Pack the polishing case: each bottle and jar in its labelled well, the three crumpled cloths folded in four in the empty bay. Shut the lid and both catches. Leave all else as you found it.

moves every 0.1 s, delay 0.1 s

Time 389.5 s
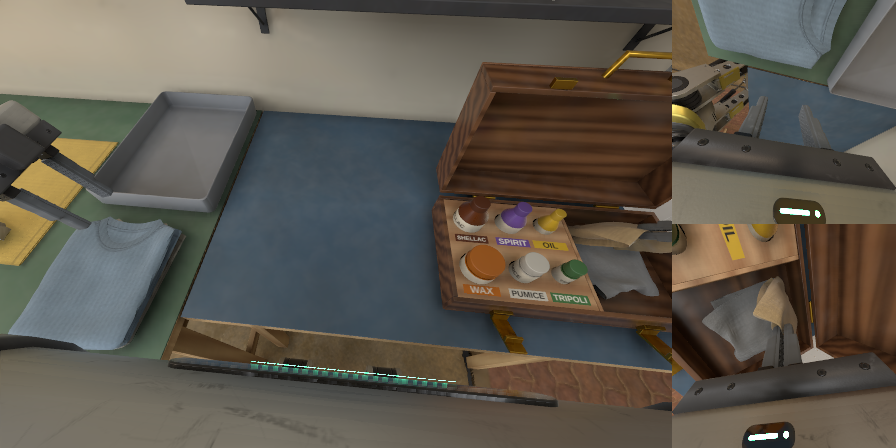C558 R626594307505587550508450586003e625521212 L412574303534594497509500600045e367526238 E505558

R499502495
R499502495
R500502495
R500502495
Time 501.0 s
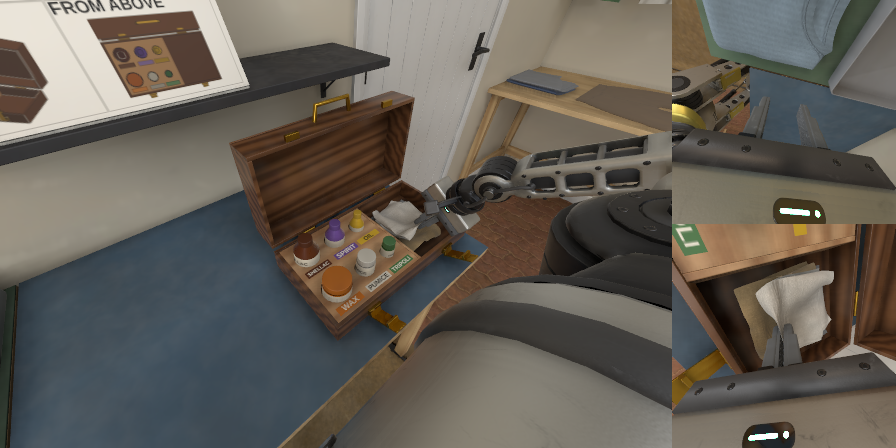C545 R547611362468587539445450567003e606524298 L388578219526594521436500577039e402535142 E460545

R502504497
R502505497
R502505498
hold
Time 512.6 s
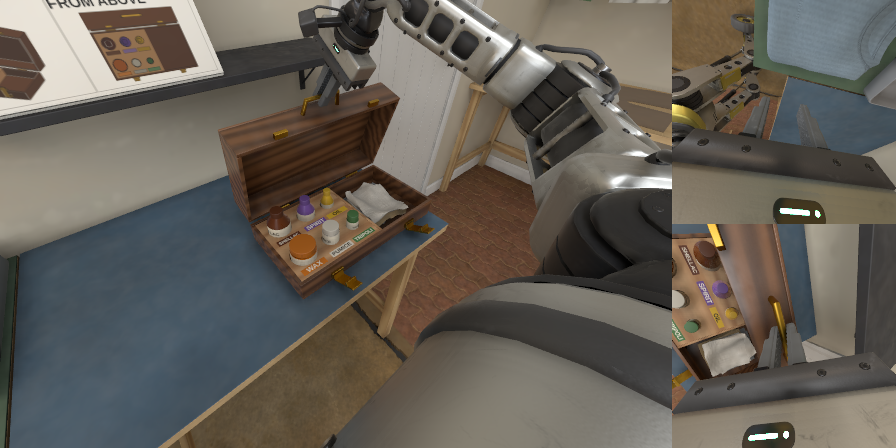C545 R489549389456583533446446565010e568531336 L388579219526594521436500577039e403536142 E460545

R508503492
R506502495
hold
hold
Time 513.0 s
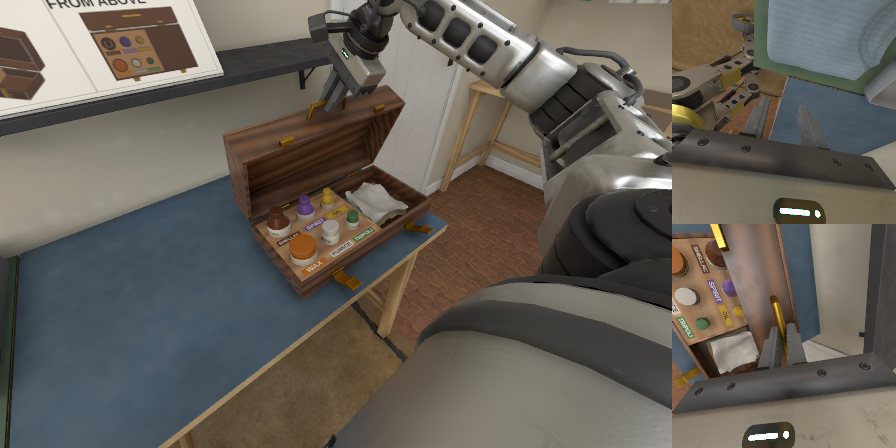C545 R492550385456584533446446565010e573531334 L388579219526594521436500577039e403536142 E460545

hold
R502501499 L503500504
R504502497500499500500 L506499509
R507503494 L510499516500499500500
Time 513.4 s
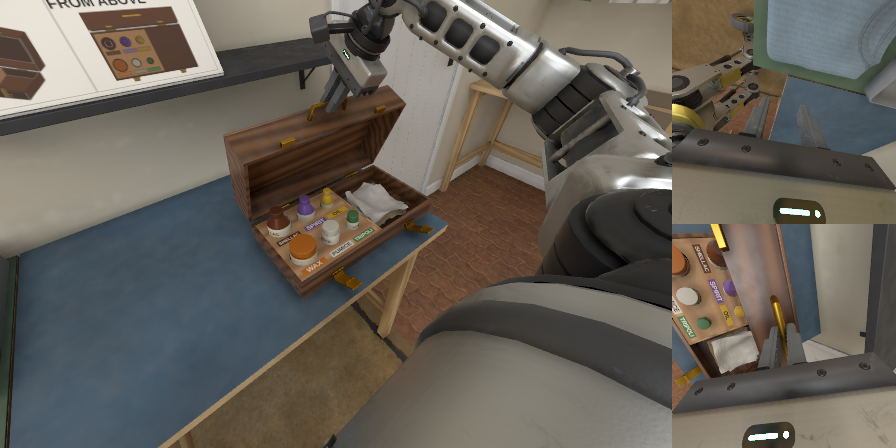C545 R492550385456584533446446565010e574531333 L389579220526594521436500577039e402535142 E460545

R509504491500499501500 L513499522500498500497
R511505489 L515499525500498500500
R512506489499500500500 L516498526500498500500
R511506489499500500500 L516498527
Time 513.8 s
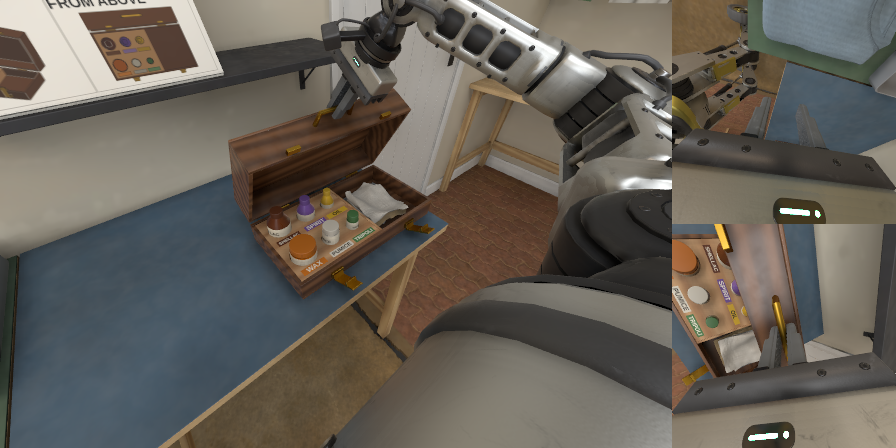C545 R496551380454583532446445564010e579531330 L395578230526594522434501575036e397532147 E460545

R511506489 L516499527500498500500
R512507489499499500500 L517499527
R512508489 L516498527500498501497
R511508489500500500500 L516498527
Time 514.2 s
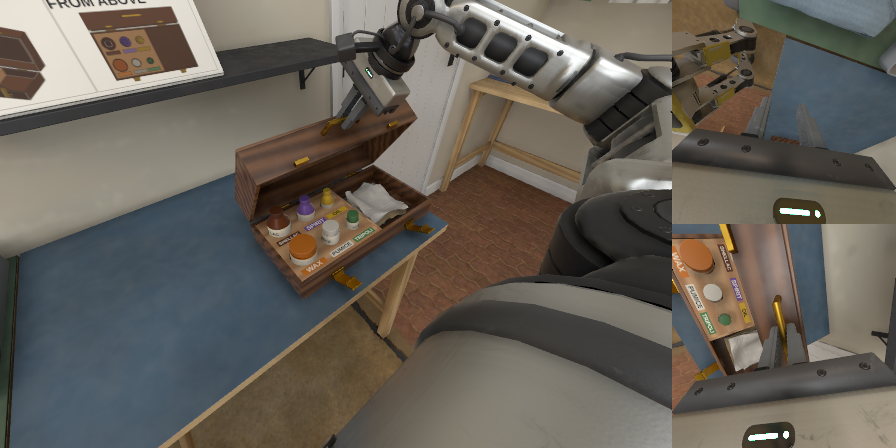C545 R500554375453583530446446565010e586530325 L402578242525594522432501573036e390527156 E460545

R511508489500500501500 L517499527500498500500
R511509490 L517498527
R511509490500499500500 L516498527501498500500e490487529
R511510490500499500500 L516499527e492486532
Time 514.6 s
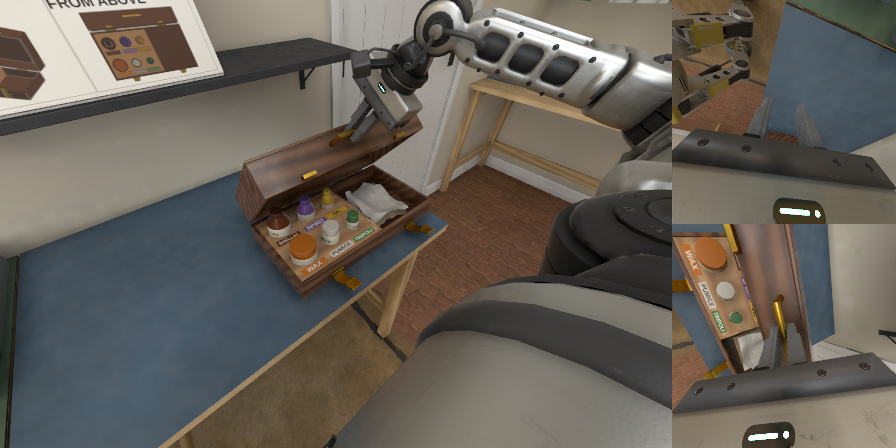C545 R505558370452582530447445565010e592528319 L409577254524595522430501572033e384522169 E460545

R510510490 L516498527500498500497
R510510491500500500500 L516498527
R510510491 L516499527500498500500
R510511491499499501500 L517499526
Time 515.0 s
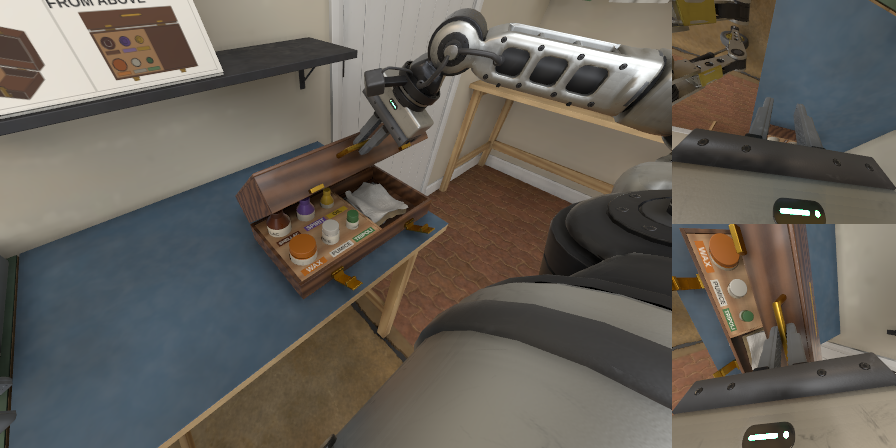C545 R509562365451582529447445564010e597526313 L416576265523595523428501570030e381517183 E460545

R510511491 L516498527500498501500
R509512492 L516498527e501490533
R509512492500500500500 L516499527500498500497e503491533
R509512492 L517499527e504493532
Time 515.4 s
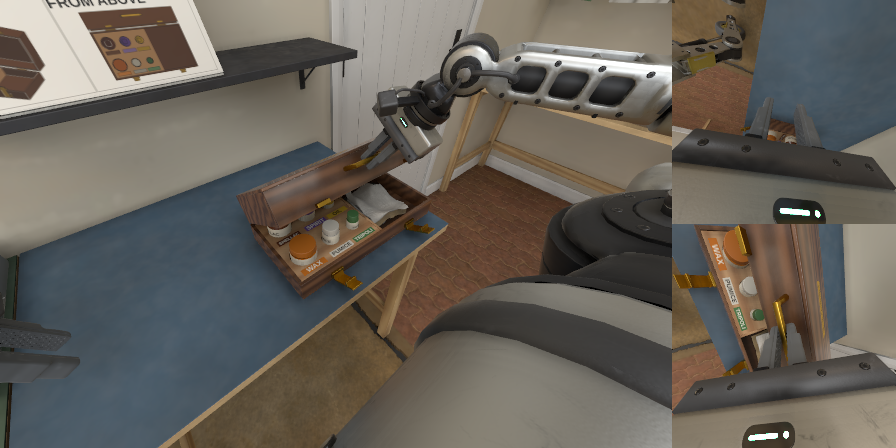C545 R512568360450582528447445564010e601523308 L423576277522595523427500568030e380513198 E460545

R508512493500499501500 L517499527500499500497e506494532
R508513493 L516499526500498500500
R508513493 L516498526
R508513494500500500500 L516498527501498500500
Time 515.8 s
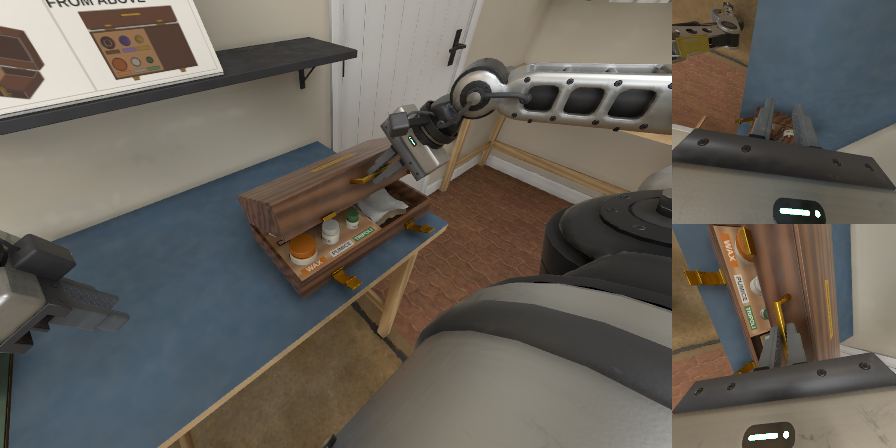C545 R515573356448581527447445564010e604521303 L430575289521595523425501566026e383510213 E460545

R507514494 L516498527
R507514494500499501500e504499492 L516499527500498500500
R507514495e502501494 L516499526500498500497
R507514495 L517499526500498501500
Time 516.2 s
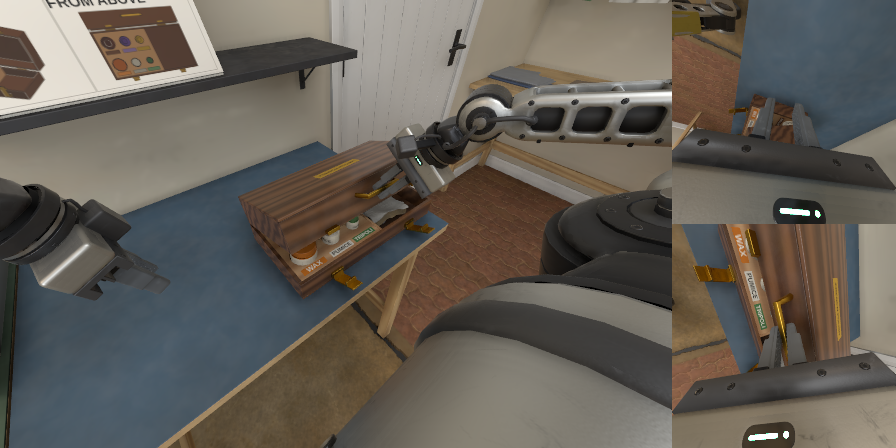C545 R518580353447581526447445564010e605520299 L437574301521595524423501564025e388510226 E460545

R507515496500500500500 L516499527e517497527
R506515496 L516498527500499500500e518497526
R506515497500499500500 L516498527500498500500
R505514497500499501500 L516499525
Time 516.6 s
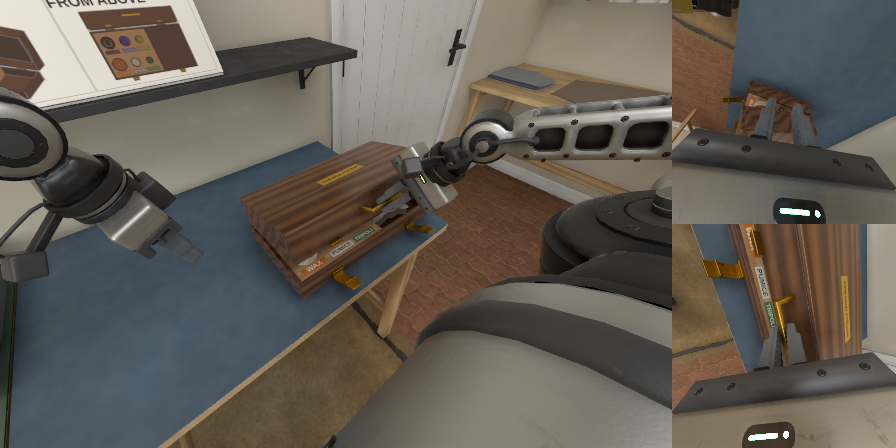C545 R520586350447581526447444564010e606519297 L444574312519595524422500562023e395509238 E460545

R505513498 L514499523501498500497
R504510499500500500500 L510499518
R503506500 L507500512
R502502501 L504500505500500500500
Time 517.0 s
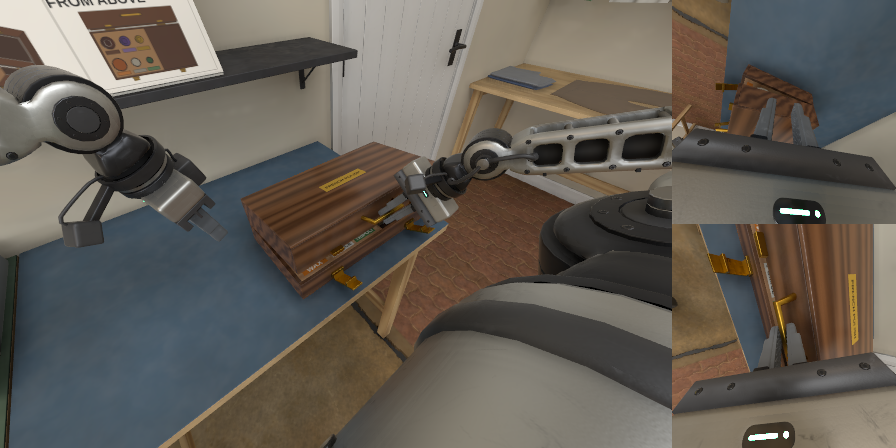C545 R522592349445580525447444564010e606519297 L450573321519595525420500560023e402510247 E460545

hold
hold
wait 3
R502500501
R502502501
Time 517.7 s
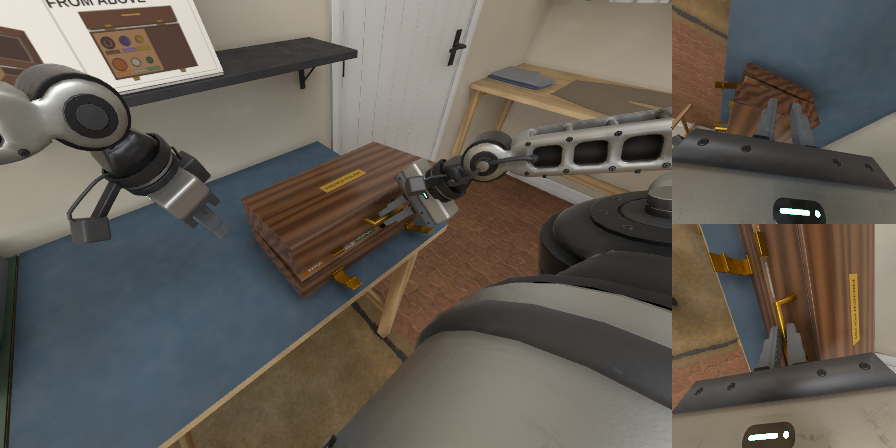C545 R522592348445580525447444564010e606519297 L450573322519595525420500560020e403510248 E460545

R503504500
R503504500
R503505500
R503504500
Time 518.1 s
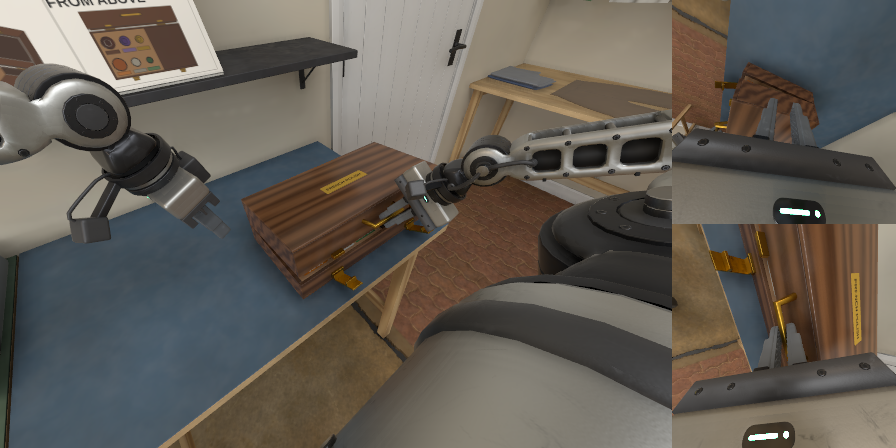C545 R522594348445580525447444564010e606518297 L450573322519595525420500560020e403510248 E460545

R503504501
R503505500
R503505501
R503505501
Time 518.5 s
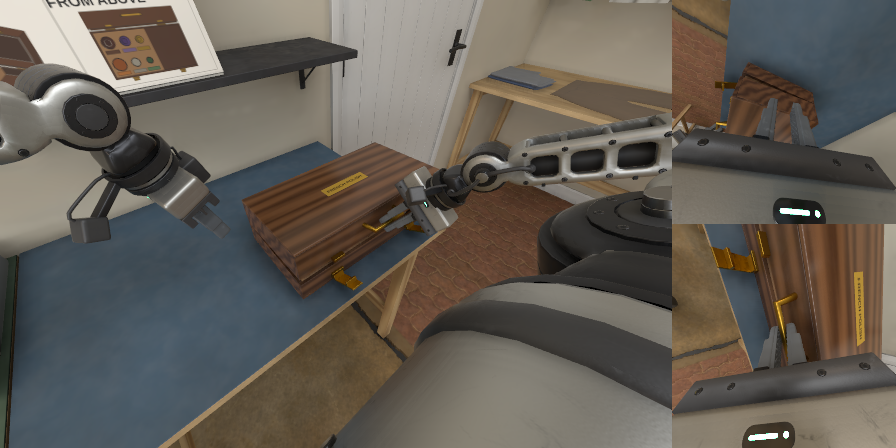C545 R523596347445580525447444564010e606519298 L450573322519595525420500560020e403510248 E460545

R503504501
R503504501
R503503501
R503503501
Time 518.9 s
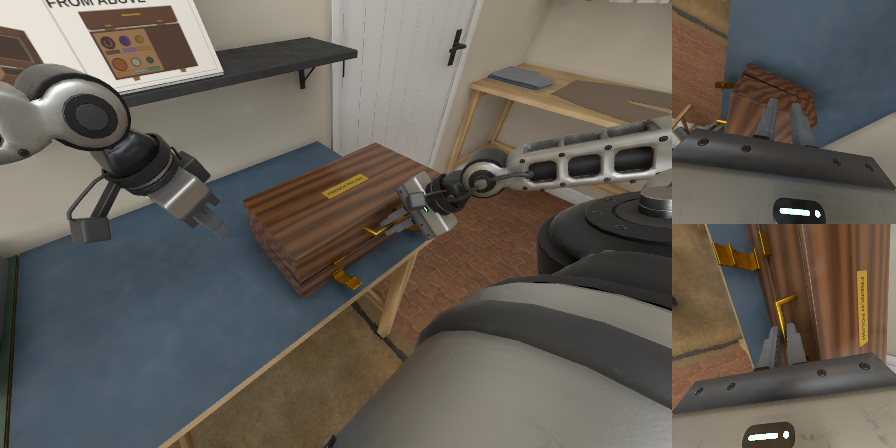C545 R523599347445580525447444564010e605519299 L450573322519595525420500560020e403510248 E460545

R503503501
R502503501
R502502501
R502502501
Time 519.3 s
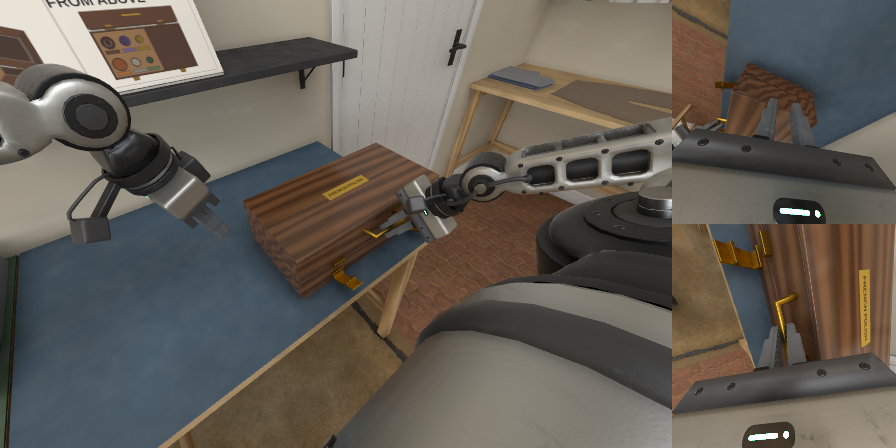C545 R523600347445580525447444564010e605519299 L450573322519595525420500560020e403510248 E460545

R503503501
R503503501
R503504501
R503506501
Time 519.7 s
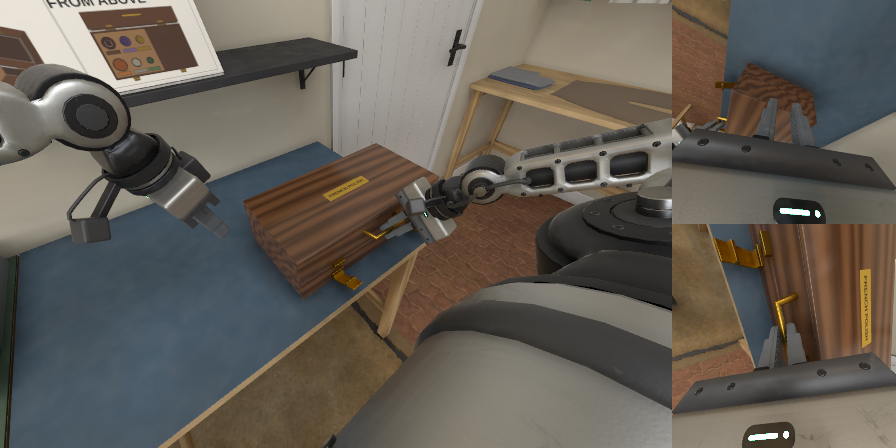C545 R523601347445580525447444564010e605519300 L450573322519595525420500560020e403510248 E460545

R503507501
R502500501
hold
hold
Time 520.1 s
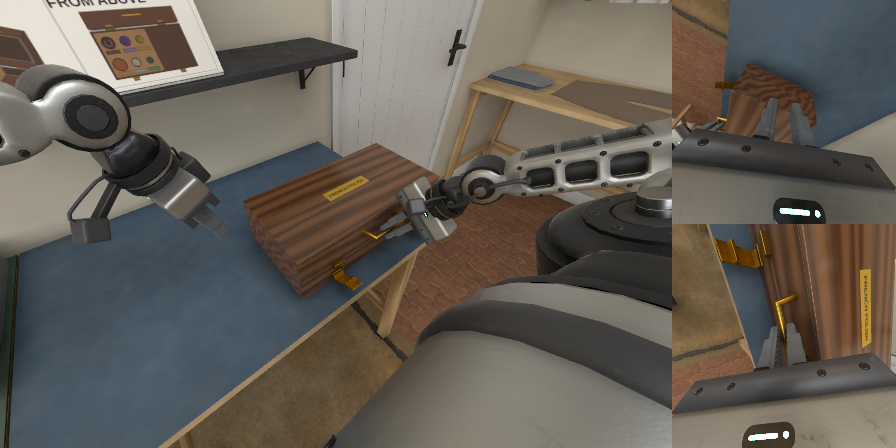C545 R523601346445580525447444564010e605519299 L450574322519595525420500560020e403510248 E460545

hold
hold
hold
R500500500500500500500
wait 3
R500500500500500500511
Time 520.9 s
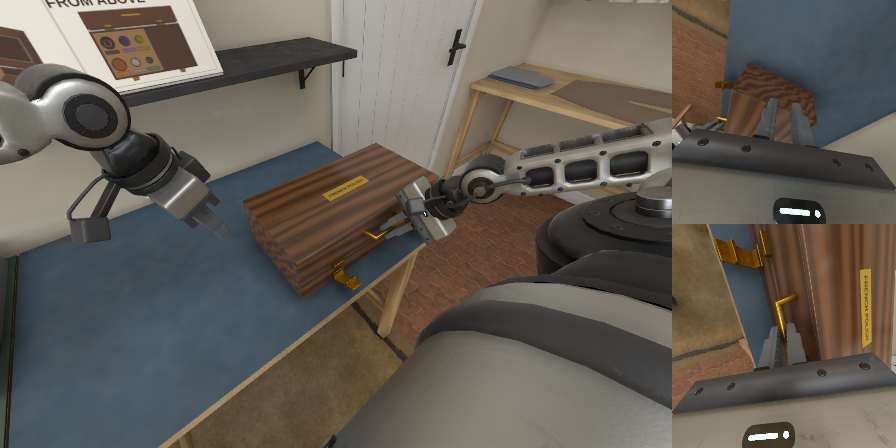C545 R523601347445580525447444564010e605519300 L450573322519595525420500560020e403510248 E460545

hold
hold
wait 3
R504496500500500499500 L504501503
R508492499 L508503507
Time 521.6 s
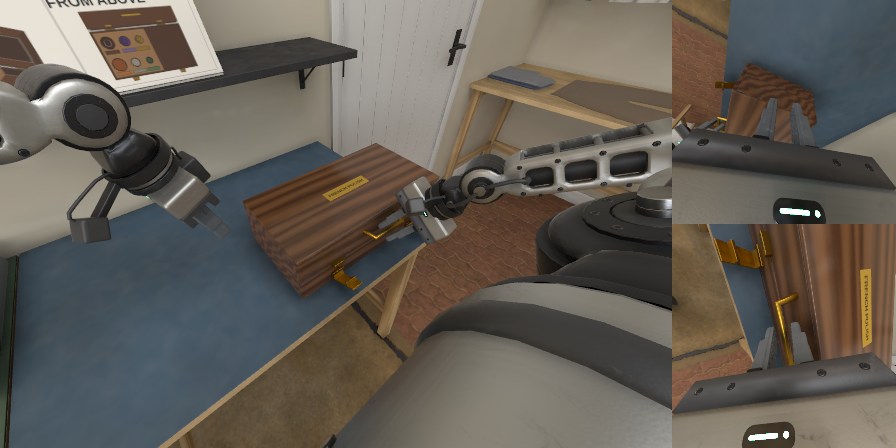C545 R523601347445580525447444564021e605519300 L450573322519595525420500560020e403510248 E460545

R511486496500501498500 L514506512
R513482494 L518507515
R515486495501501498500 L520508516
R518493497501501498496 L519507515
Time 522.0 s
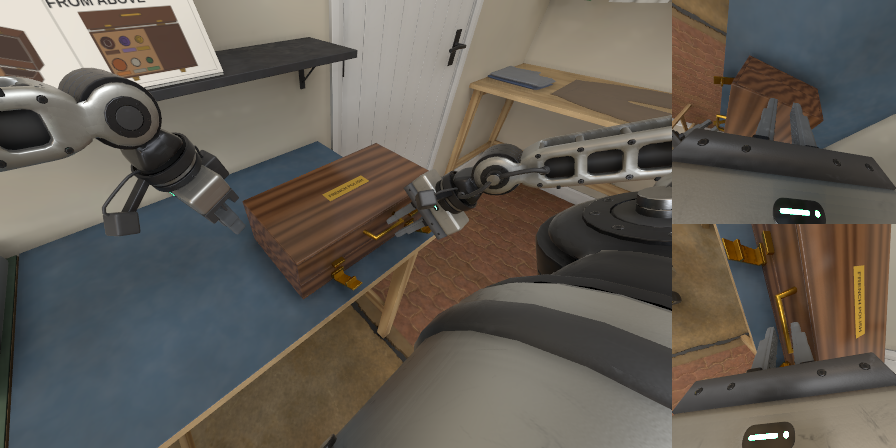C545 R528595345448581525447445565021e607515293 L456576327519595525420500560020e408512253 E460545

R523505499501502497500 L518507514
R527515502501503496494 L516507513e518503512
R528521503502503495500 L515507513
R529522503502503495497 L515506513
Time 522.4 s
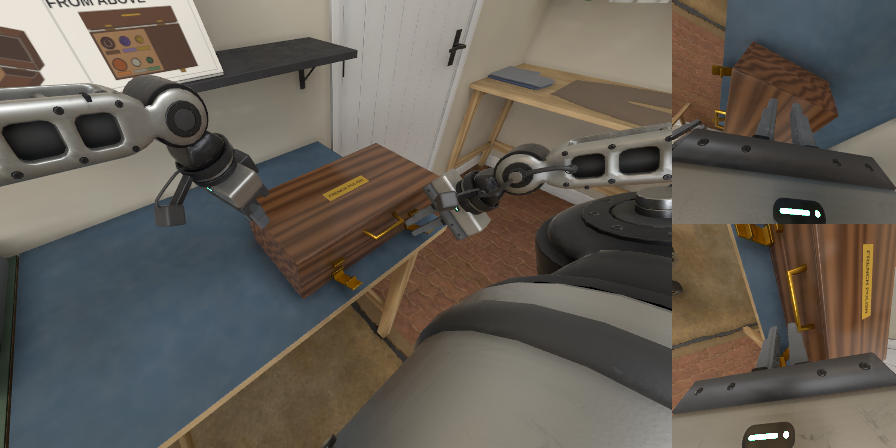C545 R537596345452583528446447565013e608512287 L464579333519595524420500560020e416515259 E460545

R528522504502503495500e501501499 L515507512
R526521506502503495500 L514508511
R521521509502503496500 L511509509
R518521512502503496497 L507510506
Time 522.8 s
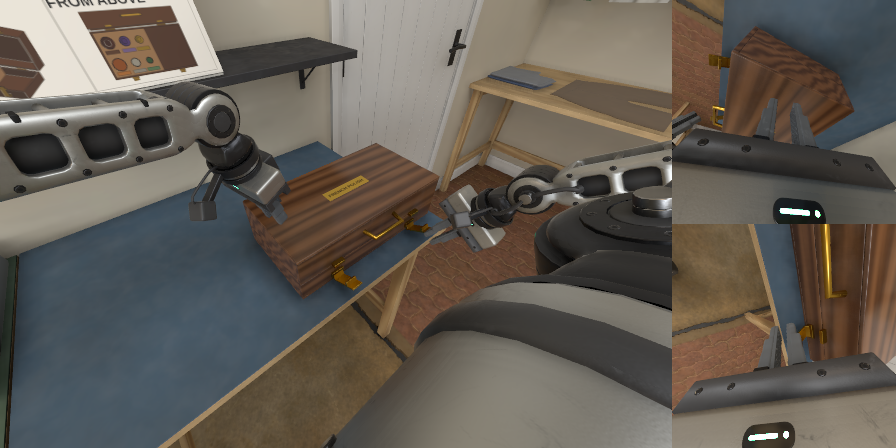C545 R549606347460585533445448566010e608512287 L470582338519595525420500560020e423518264 E460545

R515520515502503495500 L505511505
R512519515502503495497 L505511504
R507515514502502497500 L504511503
R502511512501502498500 L502510502
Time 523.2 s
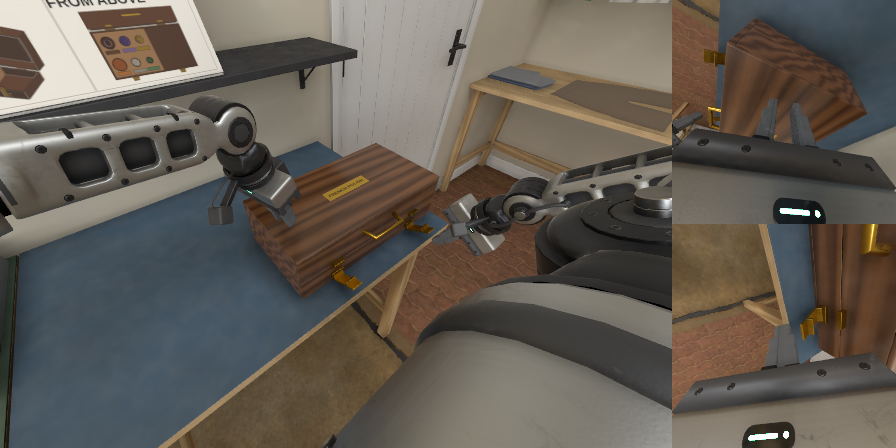C545 R556615353467587537445450567000e607516293 L473587341519595525420500560020e427522266 E460545

R499506509 L501507501
R498503506 L501504501
R498501503 L500502500
hold
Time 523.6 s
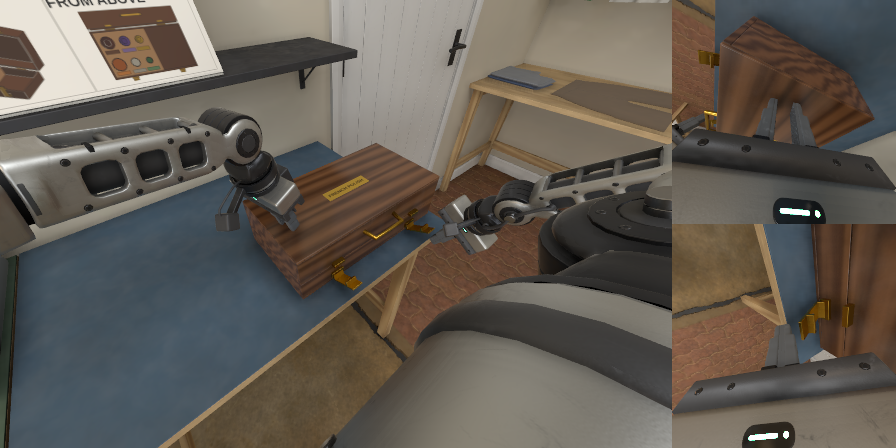C545 R556619357469587539445450567000e606520296 L474590341519595525420500560020e428524266 E460545

hold
hold
hold
L501503501
L502507502
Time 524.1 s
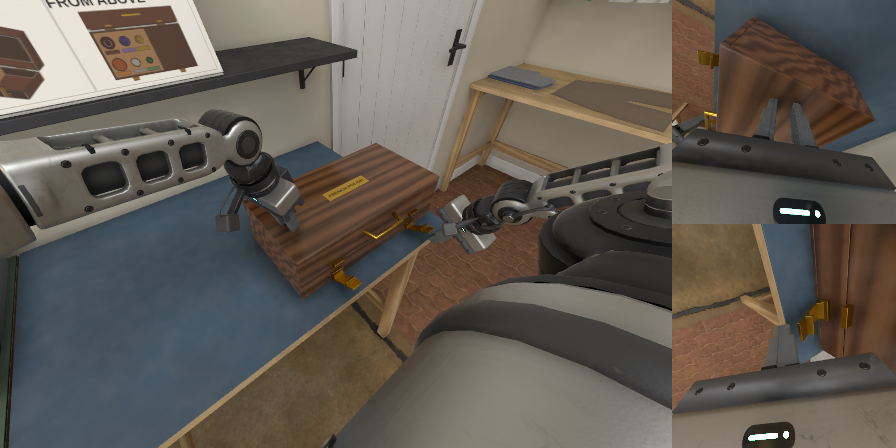C545 R556619357469587539445450567000e606520297 L474590341519595525420500560020e428524266 E460545

L502508502
L502509502
L502510502
hold
L502509502
hold
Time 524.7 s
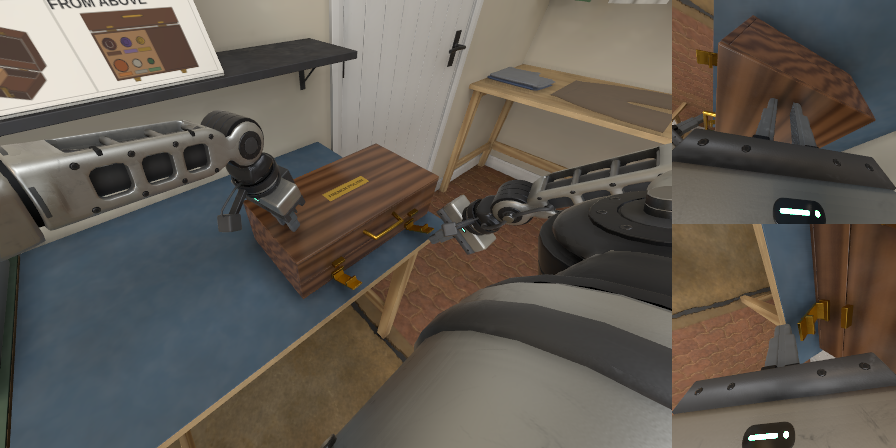C545 R556618357469587539445450567000e606520297 L474591342518595525420500560020e429525267 E460545

hold
L502508501
hold
R500500501
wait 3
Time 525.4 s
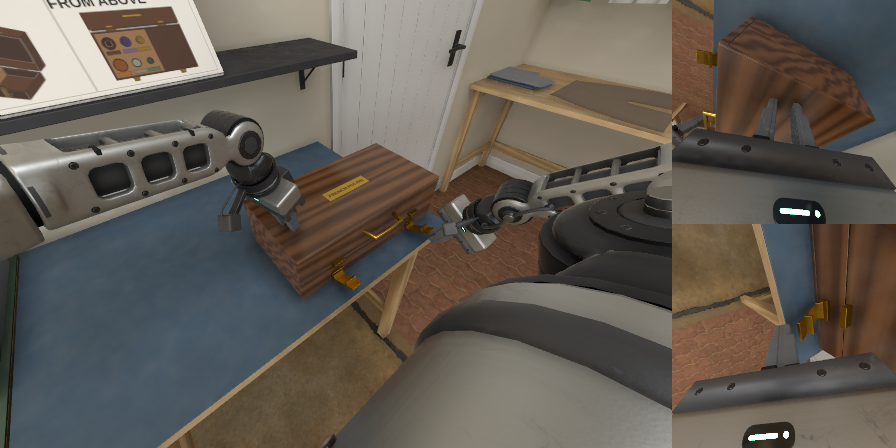C545 R556618357469587539445450567000e606520297 L474590342518595525420500560020e429525267 E460545

R498501502
R496501503500499500500
R495499504
R496498503
R497497503
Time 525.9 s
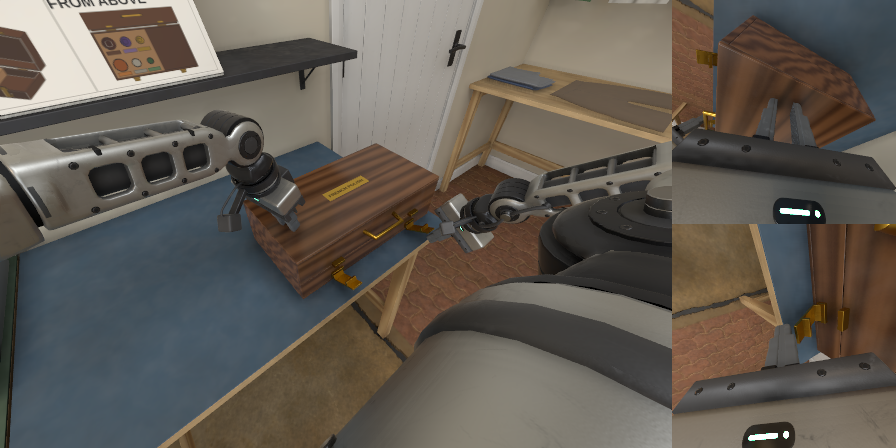C545 R555618358469587539444450566000e606520298 L474590342518595525420500560020e429525267 E460545

R498496503500500501500
R498496502
R498496502
R499495503 L502509501
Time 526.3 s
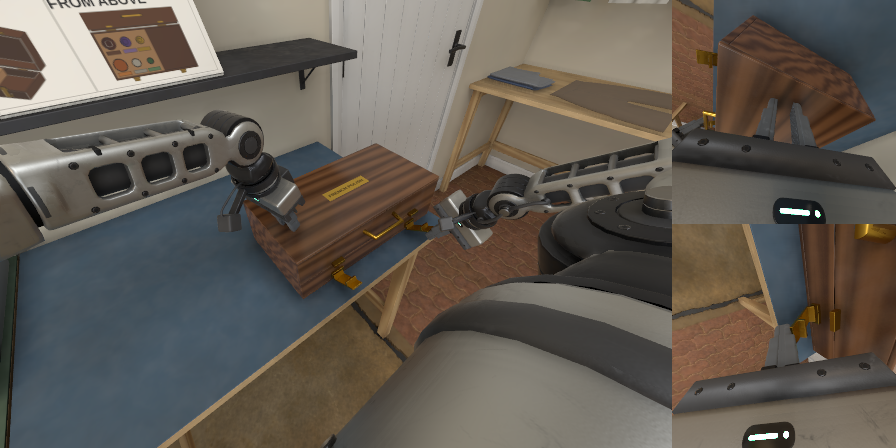C545 R554616359468586539445450566000e606520297 L474590342518595525420500560020e429525267 E460545

R499495503
R499496503
R499496502
R499496503
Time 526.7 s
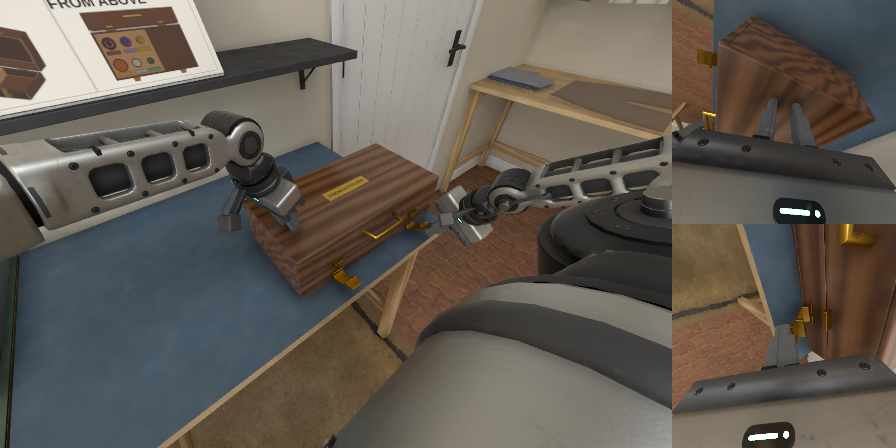C545 R553614359468586539445450566000e606519297 L474590342518595525420500560020e429525267 E460545

R498496503
R498496503
R498496503
R498496503499500499500
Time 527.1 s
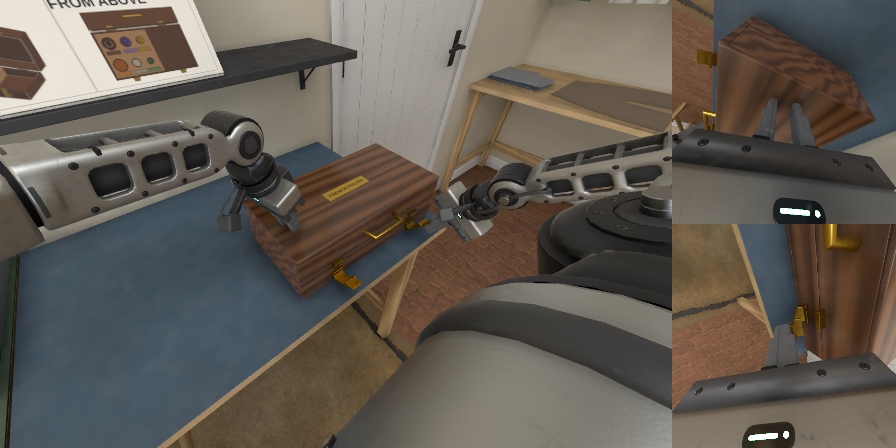C545 R552611360468586539445450566000e606518296 L474590342519595525420500560020e429525267 E460545

R498496503
R498496503
R498497504499500500500
R497498504498500499500
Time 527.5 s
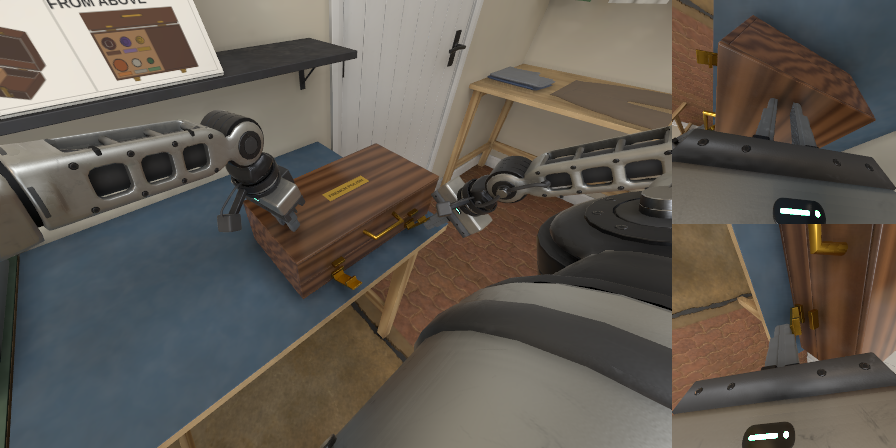C545 R552609361469587538444451567000e606518296 L474590342519595525420500560020e429525267 E460545

R497498504
R497497504499500499500
R498498504498500499500
R498498504498500499500
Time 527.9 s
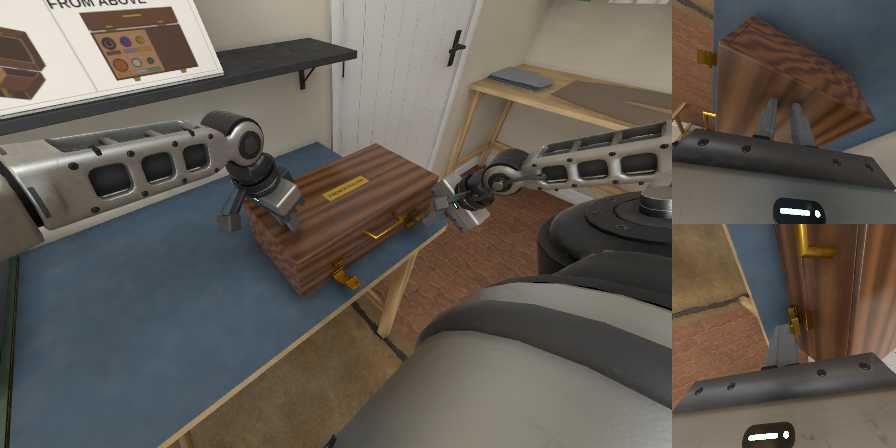C545 R550608362470588537444453568000e606518298 L474590342518595525420500560020e429525267 E460545

hold
hold
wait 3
R500502502
R500502503
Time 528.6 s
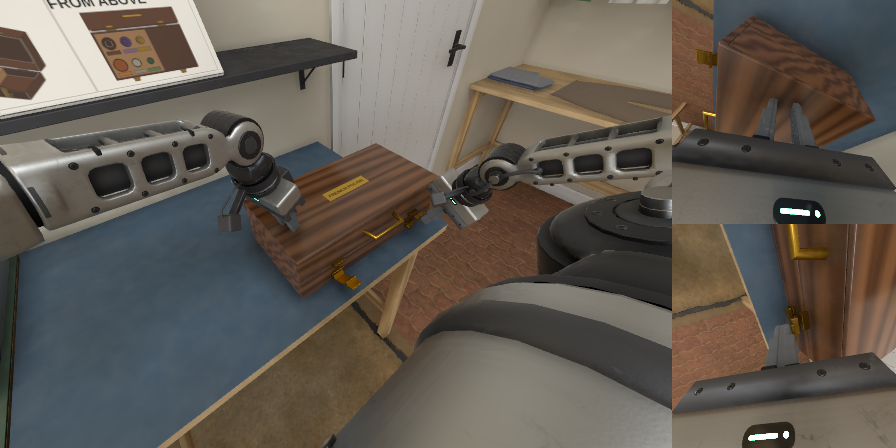C545 R550607363471589535443454569000e605519298 L474590342519595525420500560020e429525267 E460545

hold
hold
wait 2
R499500502
R499500502499500499500
